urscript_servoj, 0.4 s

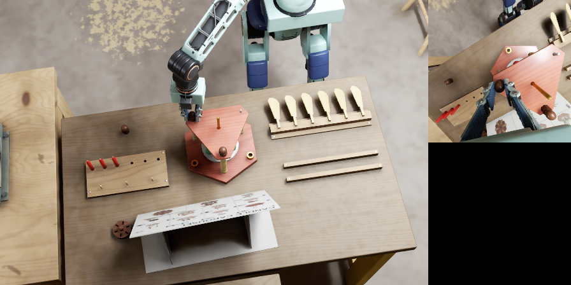R joints 39 38 -10 76 7 67 145, 439 -416 187, 1 0 -100, 25 97 0, 23. Torso joints 394. Base. Camera 1282 -407 1747, -43 3 -90, 15 99 -4
servoj([0.6890, 0.6618, -0.1717, 1.3193, 0.1201, 1.1652, 2.5224])
rq_move(212)
set_torso([0.394])
set_base([0.000, 0.000, 0.0000])

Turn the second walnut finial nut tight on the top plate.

servoj([0.6946, 0.6616, -0.1637, 1.3187, 0.1146, 1.1651, 2.4874])
rq_move(188)
set_base([0.000, 0.000, 0.0001])
